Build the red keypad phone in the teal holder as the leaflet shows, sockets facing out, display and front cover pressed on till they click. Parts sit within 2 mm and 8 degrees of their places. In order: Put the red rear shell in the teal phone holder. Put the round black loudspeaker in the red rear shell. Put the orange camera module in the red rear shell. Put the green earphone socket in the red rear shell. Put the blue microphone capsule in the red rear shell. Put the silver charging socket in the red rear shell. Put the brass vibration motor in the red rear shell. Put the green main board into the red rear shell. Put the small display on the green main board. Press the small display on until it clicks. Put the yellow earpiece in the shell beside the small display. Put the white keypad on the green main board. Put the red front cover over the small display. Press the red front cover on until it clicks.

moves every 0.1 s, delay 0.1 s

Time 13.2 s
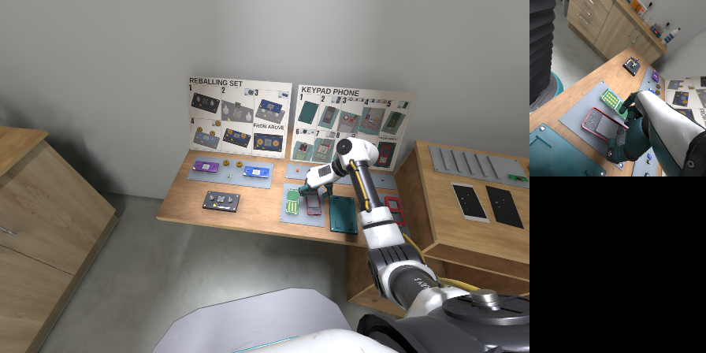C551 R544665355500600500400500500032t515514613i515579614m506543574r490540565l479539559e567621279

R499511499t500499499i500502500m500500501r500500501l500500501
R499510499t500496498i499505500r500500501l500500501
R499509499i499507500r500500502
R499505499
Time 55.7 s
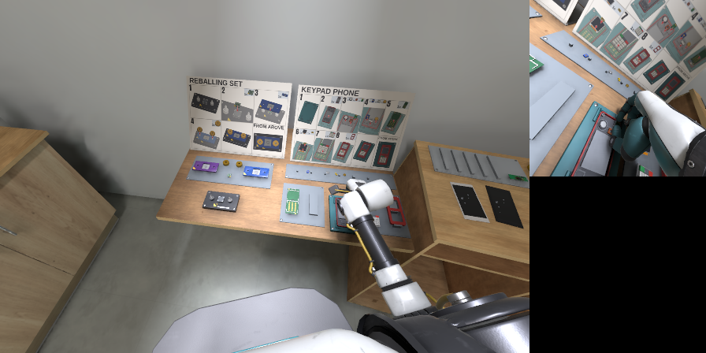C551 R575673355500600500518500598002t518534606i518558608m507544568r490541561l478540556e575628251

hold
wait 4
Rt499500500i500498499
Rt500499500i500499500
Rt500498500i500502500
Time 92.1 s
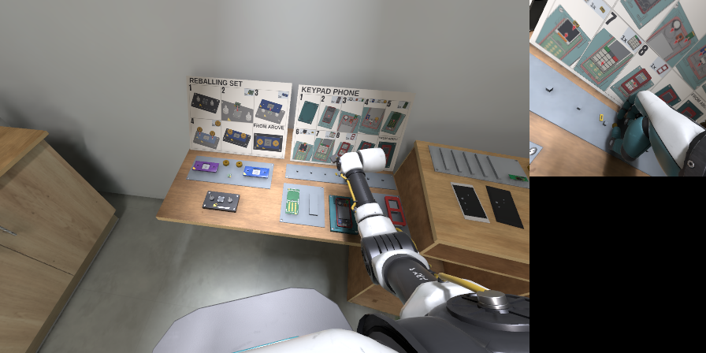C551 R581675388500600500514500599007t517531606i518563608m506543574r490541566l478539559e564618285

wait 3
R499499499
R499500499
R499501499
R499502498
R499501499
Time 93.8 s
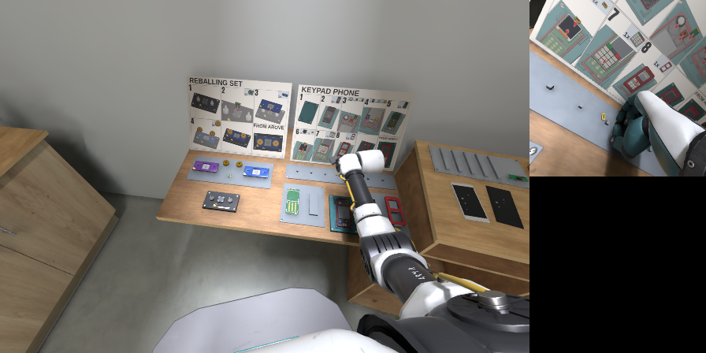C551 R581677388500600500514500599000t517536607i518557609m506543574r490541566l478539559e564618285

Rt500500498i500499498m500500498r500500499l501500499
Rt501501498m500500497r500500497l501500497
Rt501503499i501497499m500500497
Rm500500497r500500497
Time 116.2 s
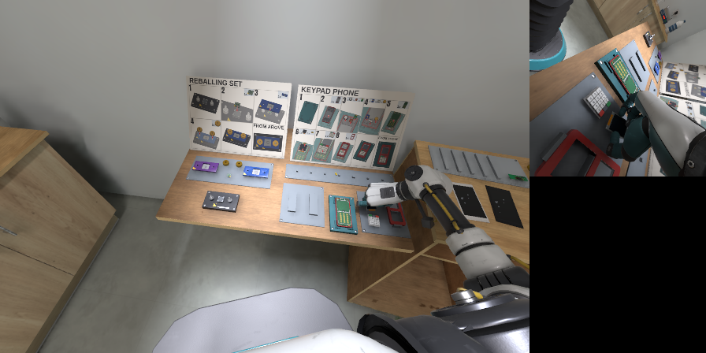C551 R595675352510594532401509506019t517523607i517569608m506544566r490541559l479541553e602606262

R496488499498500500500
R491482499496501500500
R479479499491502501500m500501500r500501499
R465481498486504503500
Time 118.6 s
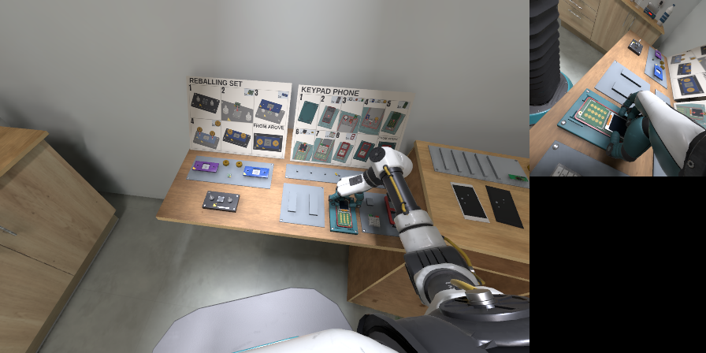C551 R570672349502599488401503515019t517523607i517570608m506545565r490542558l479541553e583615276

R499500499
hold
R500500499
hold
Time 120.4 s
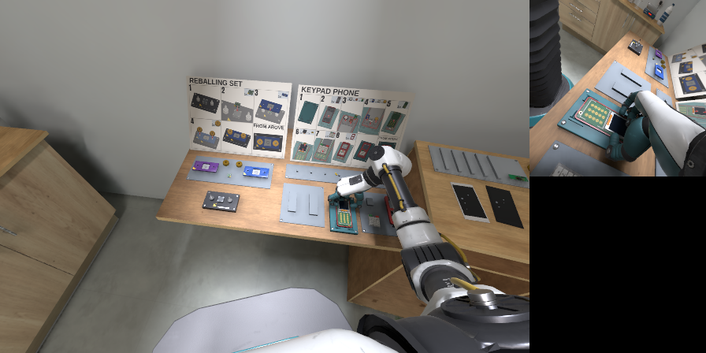C551 R570672349501599486401503514023t517520606i517573608m506544568r490541560l478541554e582614278

Rm500500504r500500502l500499503
Rr500500502l500500502
Rr500500502l501500502
R499496499
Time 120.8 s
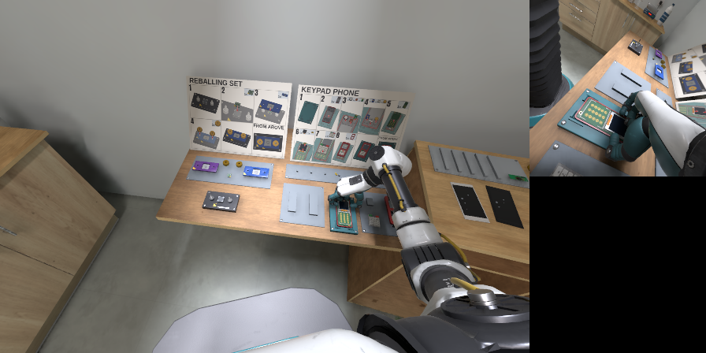C551 R570672349501599486401503514023t517520606i516573608m506544574r490539564l479539558e582614278

R499495499501500500500r500501501
R499495500508500501500r500501501
R500497500514500501500l500500501
R500498499512500501500
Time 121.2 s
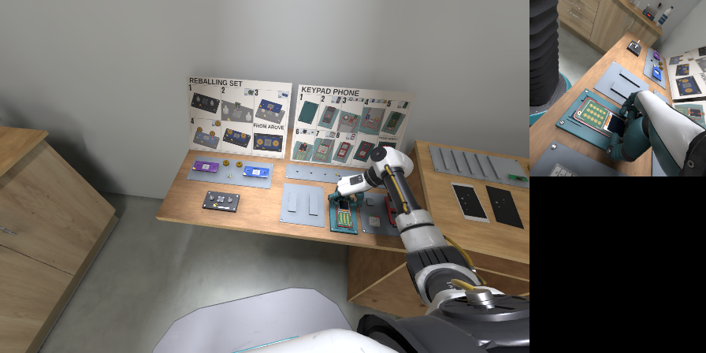C551 R570671349501600492401502515023t517520606i516573608m506544574r491540566l479539559e584614275

hold
hold
Rt500506500i501494500
Rt500512500i501488500
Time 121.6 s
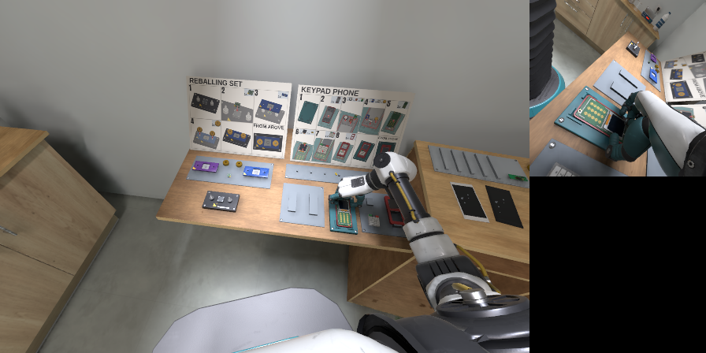C551 R570671350500600500401500515023t517520606i517573608m506544574r490540566l479539560e587615271

Ri501488500
Rt501508500i501495500
Rt500502500
Rt500495499i501497499m500500499r500500499l500501499
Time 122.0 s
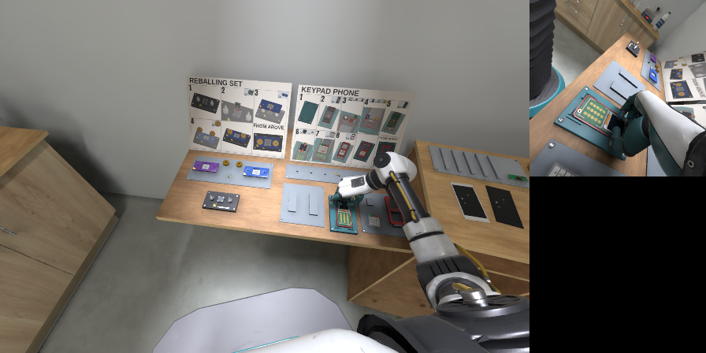C551 R570671349500600500401500515005t517533607i518562608m506544574r490540566l479539560e588615271

Rt500497500i500498500m500500501r499500500l500501500
Rt500502500m500500501
Rt500504500r500500501
R499498499t500500499i500499500
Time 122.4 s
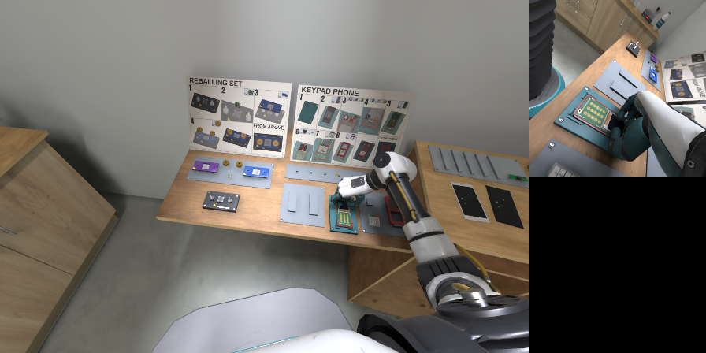C551 R570671349500600500401500515006t517531607i518560608m506544574r490540566l479540560e588615271

Rt500502499i500497499m500500498r500500498l500500498
Rt500501500i500499500m500500499r500500499l500499500
R499499499t500503499i500498498m500500498r500500498l500500499
R499501499t500501500i500502500m500500501r500500501l500500501
R499503499t500500501
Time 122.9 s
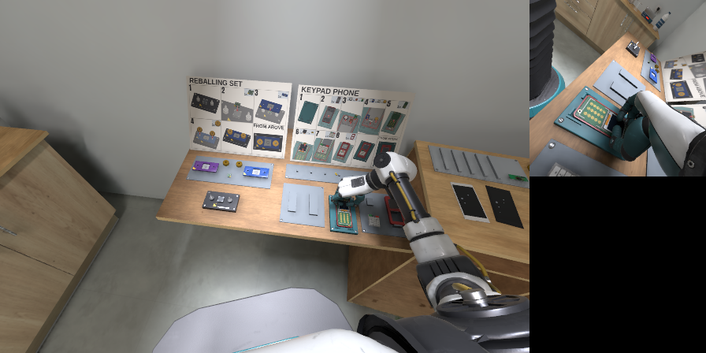C551 R570671349500600500401500515002t517534605i518558607m506544573r490540565l478539559e588615271

R499504500
R499504500
R499506499i499501502
R500507499
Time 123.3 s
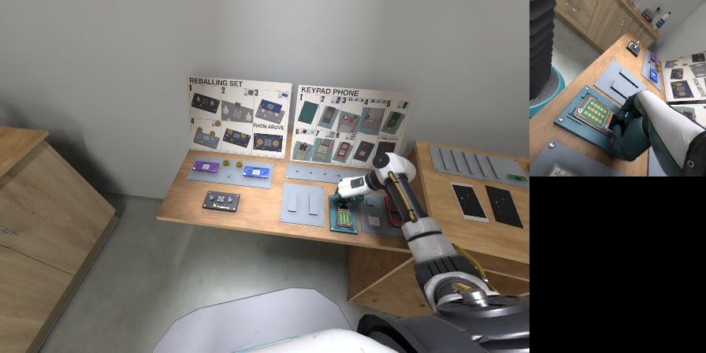C551 R570672350500600500401500515002t518534605i519559606m506544574r490540566l478539560e587615272

R500507499i499502502
R500507500
Rt500498502i499502503
Ri499503503
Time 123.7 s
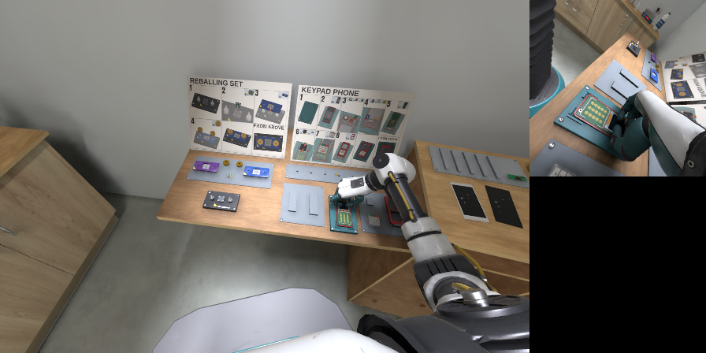C551 R570673350499600500401499514002t518535605i518559606m506544574r490540566l478539560e587615272

R500507499i499503504
Rt500498503
hold
R500506499i499504504
R500504499t500497503i499504505
R500499501499502499500
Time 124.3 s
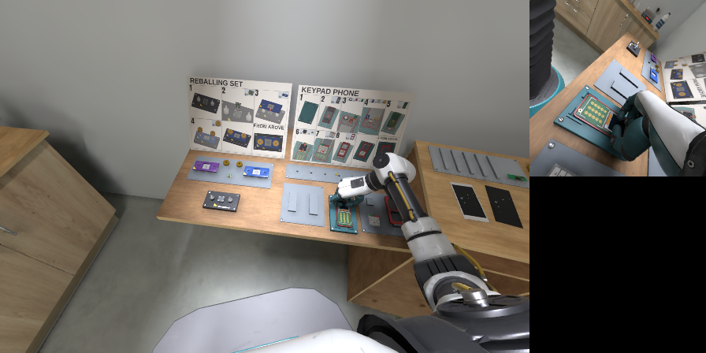C551 R570672350499600501401499514002t518535606i518559607m506544574r490540566l478539560e587615272

R500492504499506499500
R500488511500513499500t500505500i500495501
R500487519500523500500i501492498
R501489527500531500500t500506498i502491497
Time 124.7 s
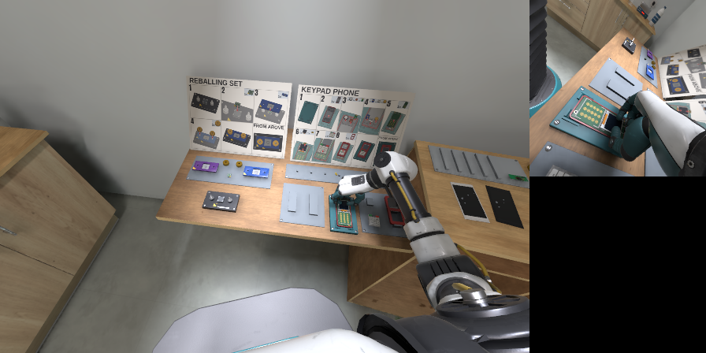C551 R570670352500600500403500523004t518533608i518561611m506544574r490540566l478539560e588614271

R501493532501537500500i501495498
R501497534501540500500t500500499i500497499
R502499535501541500500t500496499i500499499
R502498536501541500500t500500499i501496498m500500499r500500499l501500499
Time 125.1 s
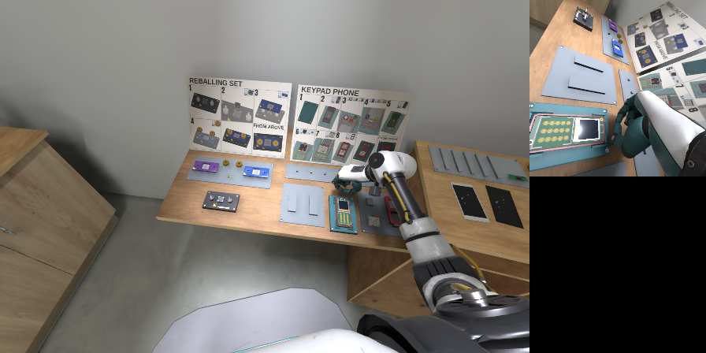C551 R571668364499600499425500566000t518539606i519552608m506544574r490540566l478539560e585616271

R501498536501541499500t500502499i501495498m500500497r500500497l501500497
R501498535501540499500t500503499
R501499533501539499500t500502499i500499499m500500497r500500497l500500497
R501501529501535499500m500500497r500500497l500500498
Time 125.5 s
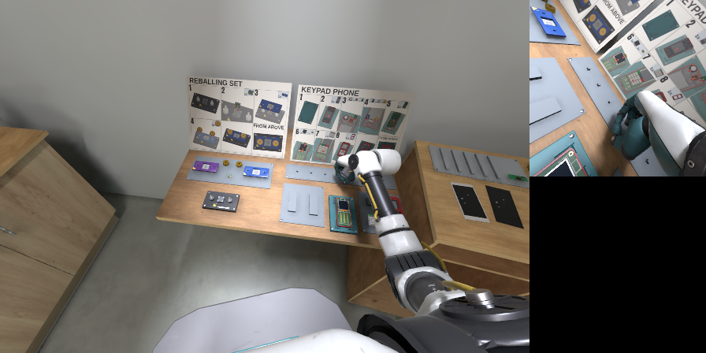C551 R572668379499600500473500596000t518538606i520549607m507544571r490540563l479539557e573620276

R501504523500527499500m500500497r500501498l500501498
R501509514500517499500
R500512506500508499500
R499513500501503499500
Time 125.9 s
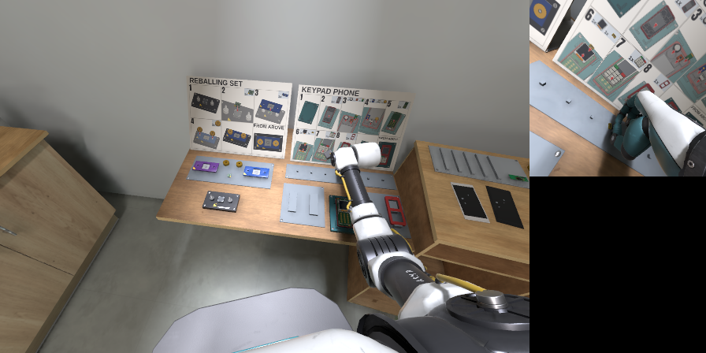C551 R573670388499600500511500599000t517538606i520550607m507544568r490541561l479540555e562619284

R499508499
R499503499
hold
hold
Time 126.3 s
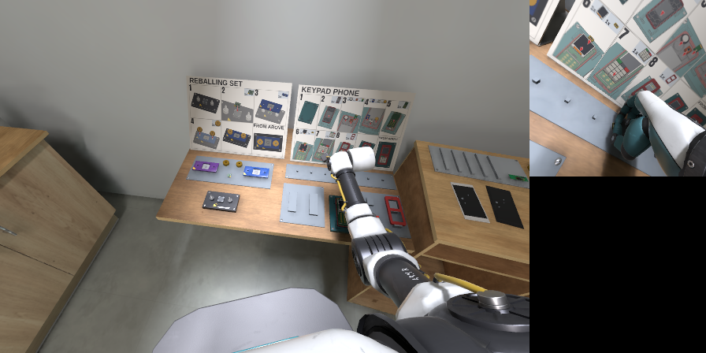C551 R573674389499600501514499599000t517538606i520550607m507544568r490541561l479540555e560619285

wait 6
R500498498
hold
hold
hold
R499499498
R499500498
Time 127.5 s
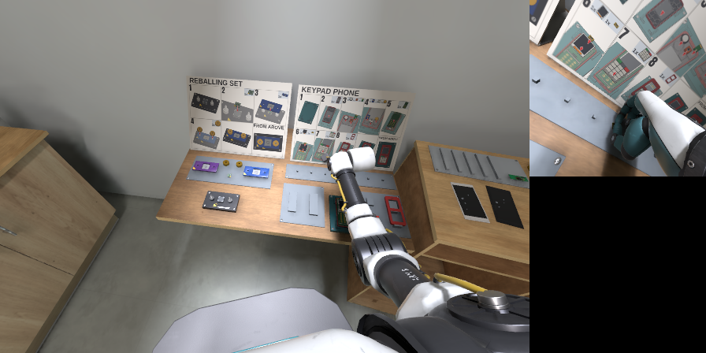C551 R573674389500600501514499599000t517538606i520550607m507544568r490541561l479540555e560619285

R499502498499500500500
R499504499
R499503499
R499501499
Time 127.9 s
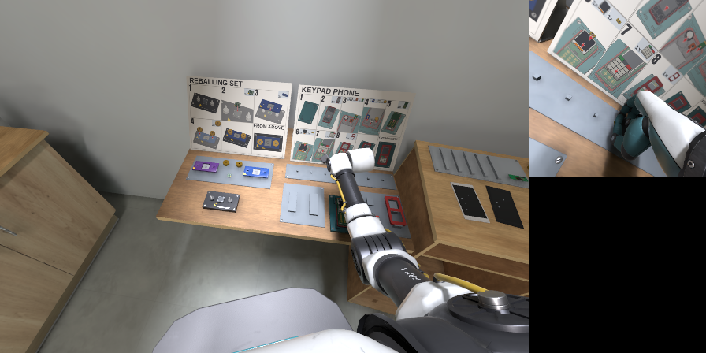C551 R573676389499600500514500599000t517538606i520550607m507544568r490541561l479540555e560619285

hold
Ri500499500
R497499499
R495499499
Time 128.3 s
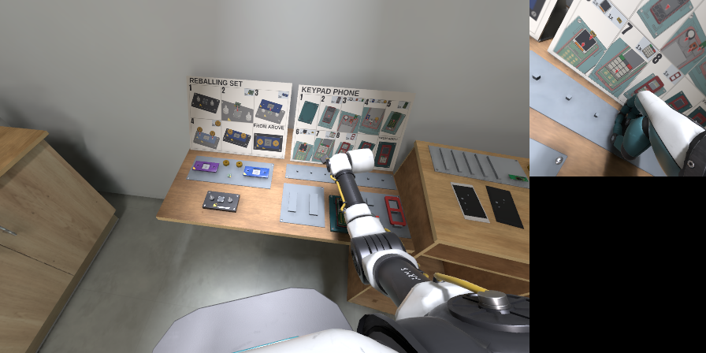C551 R573676389500600500514500599000t517538606i520550607m507544568r490541561l479540555e559619286

R494499499
R495499499t500503499i500498499
R496499499m500500499r500501499l500500499
Rm500501498r500501498
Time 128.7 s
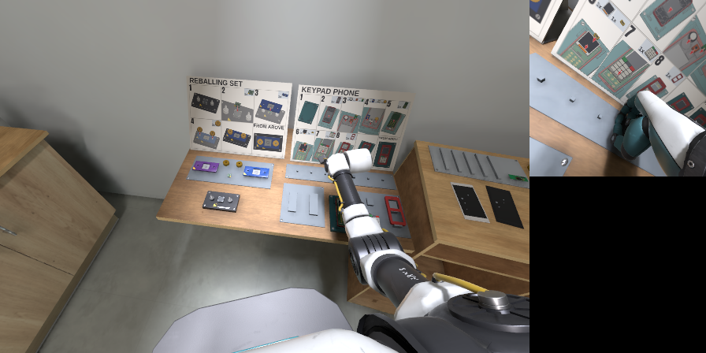C551 R571676389499600500514500599000t517538605i519550607m507544568r490541561l479540555e558619286

R499497500l500500499
R500495500
R499493499t501500500i500502500m500499501r500500501l501500501
R499493499t501496501i499508501m500501503r500500502l500500503
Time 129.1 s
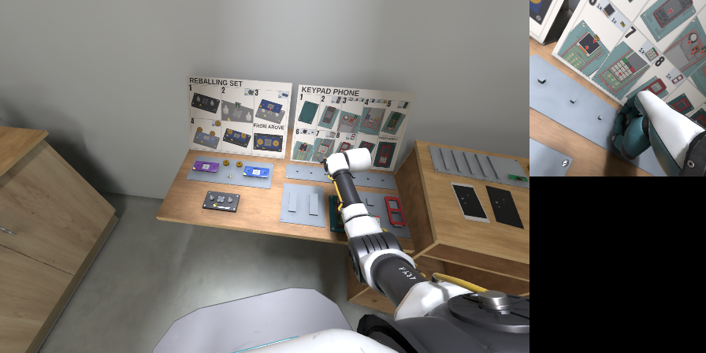C551 R571676389499600500514500599000t517539606i519550607m507545566r490542559l478540554e558619286

Rt500492502i498512501m500499506r500497504l500500504
R500496499i499510501r500497504
Rt500496500i499506500m499499504r500498503
Rr500500502l500500501
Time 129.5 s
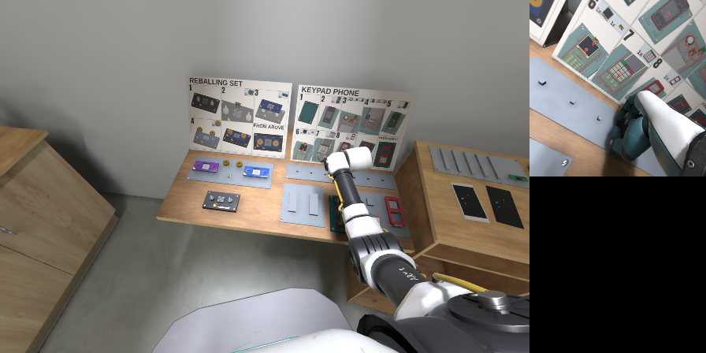C551 R571675389500600500514500599006t517531607i518562608m507543572r490539563l478540558e558619285

Rm500500502r500501502l501499502
hold
Rm500500501l500499501
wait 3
R499497499
R499497499500498500500
R500497499500494500500
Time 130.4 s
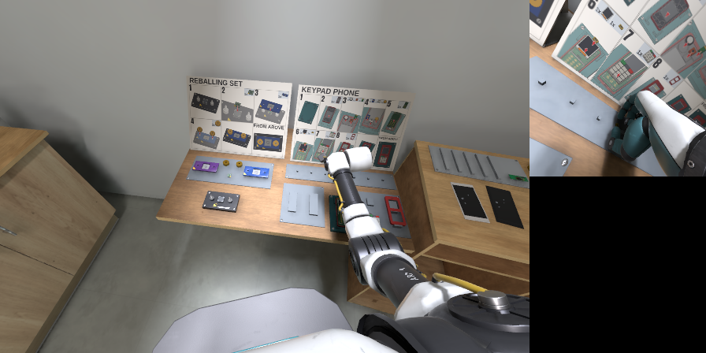C551 R571675389500600500514500599007t518531606i518563608m506543574r490540566l478539560e558619285

R501498499500486500500
R502498499501479500500
R501498499501481500500
R501497499500487500500
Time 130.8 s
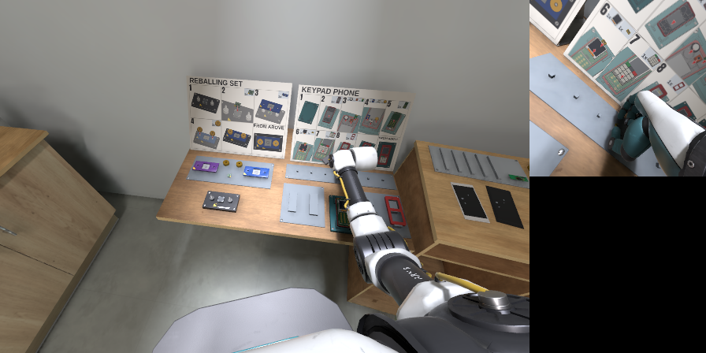C551 R571675389500600500496500600007t518531606i518563608m506543574r490540566l478539560e562618286

R499498499500493500500
hold
R499500498
R500500498
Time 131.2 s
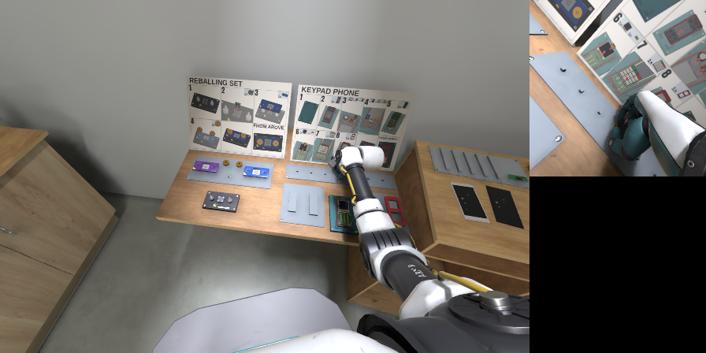C551 R572675389500600500483500599007t518531606i518563608m506543574r490540566l478539560e564617287

R500500498
hold
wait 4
R499499499
hold
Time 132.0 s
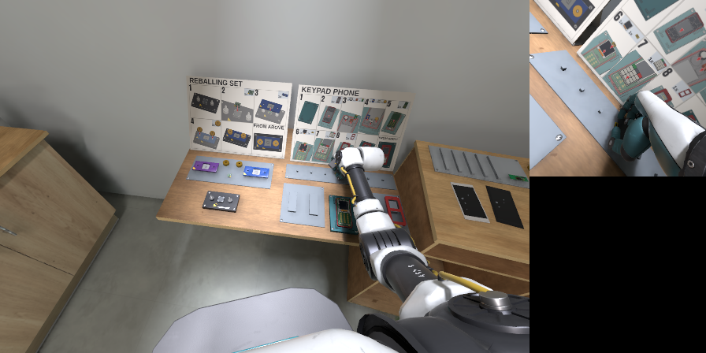C551 R572675389500600500484500599007t518531606i518563608m506543574r490540566l478539560e564617287

R499501499
R499502499
R499502499
hold
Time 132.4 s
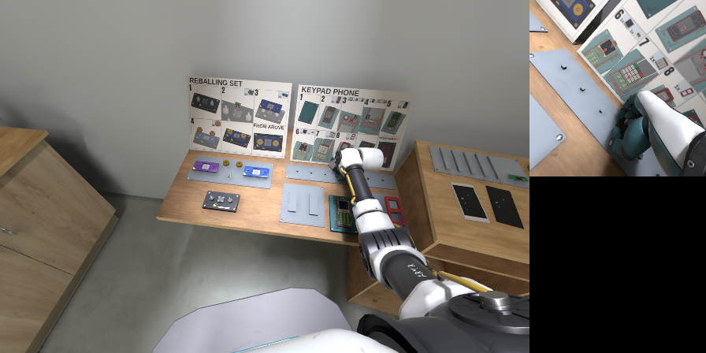C551 R572676389500600500484500599007t518531606i518563608m506543574r490540566l478539560e563617287

hold
hold
Rt500505500i501495500
hold
Ri501495500
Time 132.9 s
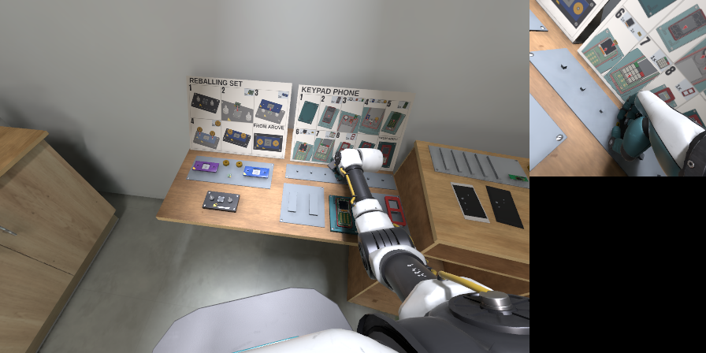C551 R572677389500600500484500599004t518533606i518561608m506543574r490540566l478539560e563617287

Ri500495500
Rt500498500i500499500
Rt500499498i500498498m500500499r500501499l501500499
Rm500500497r500501498l501500498
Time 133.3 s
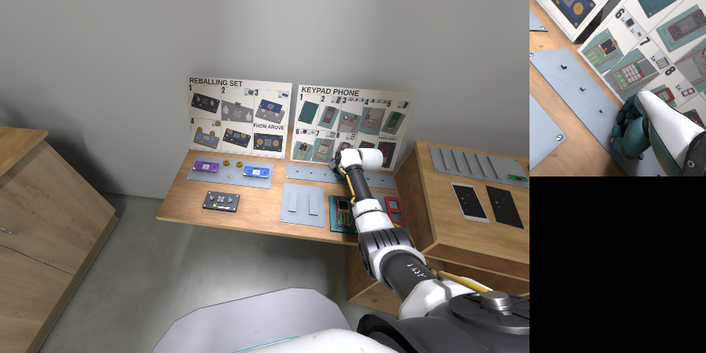C551 R572677389500600500484500599001t518534607i519557608m506543574r490540566l478539559e563617287

Rt500502499i500497499r500500497l501500497
Rm500500497r500500497
Rm500500497l500500498
Rr499501498l500501498
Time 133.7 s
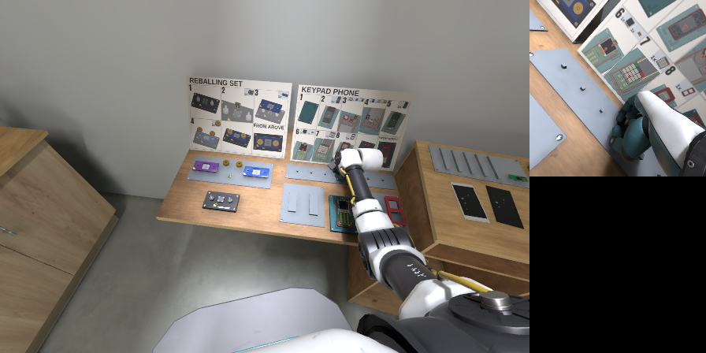C551 R572677389500600500484500599001t518534606i518557608m506543571r491540562l479539557e563617287

hold
R499496499
R499493499
R499486496500498500500
R499481492499494500500
